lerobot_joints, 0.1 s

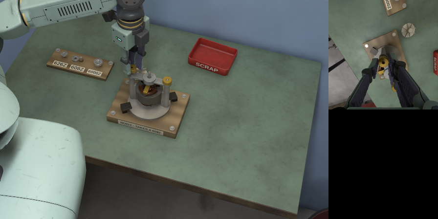R joints -29 114 73 99 64 101 -132, 640 -207 171, 0 0 -100, 82 -57 0, 23. Torso joints 610. Base. Camera -308 -344 1166, 63 3 -78, 8 -100 3
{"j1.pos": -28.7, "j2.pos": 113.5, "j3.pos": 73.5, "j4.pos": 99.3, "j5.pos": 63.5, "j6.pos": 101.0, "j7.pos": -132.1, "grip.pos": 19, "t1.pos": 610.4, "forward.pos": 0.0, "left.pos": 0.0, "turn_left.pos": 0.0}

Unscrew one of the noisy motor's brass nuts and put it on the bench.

{"j1.pos": -28.6, "j2.pos": 112.6, "j3.pos": 70.9, "j4.pos": 98.4, "j5.pos": 63.9, "j6.pos": 104.0, "j7.pos": -118.6, "grip.pos": 15, "t1.pos": 610.3, "forward.pos": -0.2, "left.pos": 0.1, "turn_left.pos": 0.0}
